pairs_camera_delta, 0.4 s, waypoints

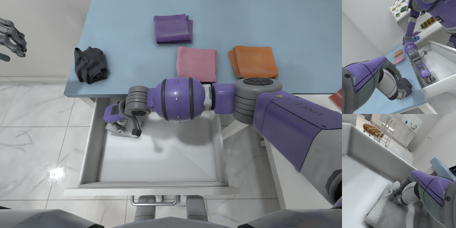R -199 40 580, -3 36 93, -100 -9 0, 0, tips 16 39 126, 23 54 127, 3 52 126, -13 47 122. L -381 -143 343, 26 32 91, -96 22 19, 34, tips 15 -22 124, 21 -71 125, 4 -71 125, -12 -72 122. Base. Head 0 69. Camera 1250, 0 -36 -93

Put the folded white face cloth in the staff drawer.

R: position x=+2 y=-8 z=-21 rotation rx=-0.1 ry=+0.3 rz=+0.5 thumb thumb_x=+4 thumb_y=+38 thumb_z=-19 index index_x=-3 index_y=-21 index_z=-9 middle middle_x=+2 middle_y=-12 middle_z=-6 ring ring_x=+0 ring_y=+0 ring_z=+0 | L: position x=+0 y=+0 z=+0 thumb thumb_x=+0 thumb_y=+1 thumb_z=+0 ring ring_x=+0 ring_y=+0 ring_z=+0
